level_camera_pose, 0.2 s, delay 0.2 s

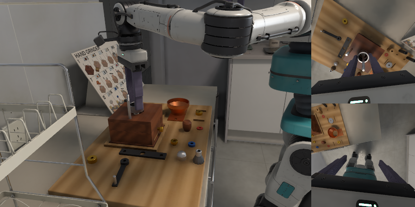R 302 67 1003, 0 100 0, 58 0 81, 128. L -76 277 689, 0 100 0, -42 0 91, 44. Base. Camera 415, -2 38 93, 100 5 0
R576517501500600500558500581128 L481569422500600500458500591044 B500500500

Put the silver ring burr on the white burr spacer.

L481572422500600500458500591035
